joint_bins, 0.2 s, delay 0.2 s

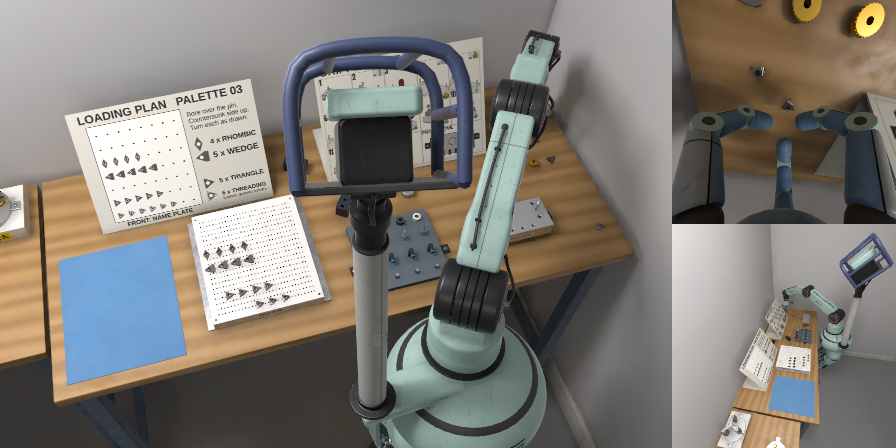R joints 38 57 54 5 63 -109, 512 -413 41, 0 0 -100, 36 93 0, 28, tips 0 -22 133, 19 11 133, -19 11 133. Torso joints 283. Base. Camera -523 415 1409, 53 -17 -83, -31 -95 -1

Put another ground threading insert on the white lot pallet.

127 130 133 128 122 139 50 128 128 128 128 128 128 128 128 128 128 128 128 128
